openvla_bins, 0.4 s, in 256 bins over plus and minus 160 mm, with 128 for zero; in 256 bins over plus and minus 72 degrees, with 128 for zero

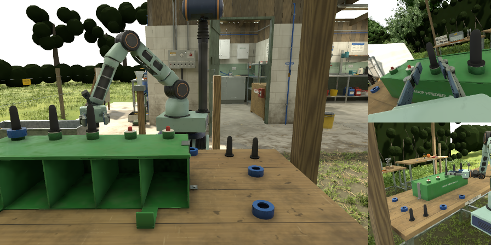R -293 -6 798, 37 18 -91, -93 9 -36, 52. Base. Camera 350, -1 -98 -21

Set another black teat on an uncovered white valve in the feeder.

201 125 177 142 102 131 96 128 128 128
